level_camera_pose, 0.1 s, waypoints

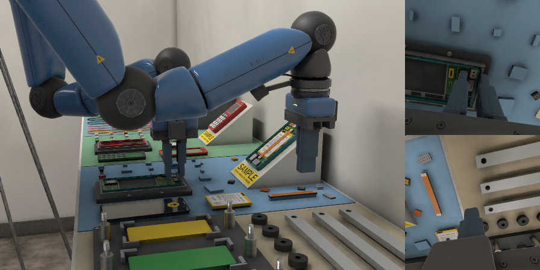R 181 225 752, 0 100 0, 23 0 -97, 0. L -62 287 924, 0 100 0, 97 0 24, 18. Base. Camera 314, 0 22 98, 100 0 0
R545556438500600500523500403000 L485572481500600500597500524018 B500500500

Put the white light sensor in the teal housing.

L485572481500600500597500524012
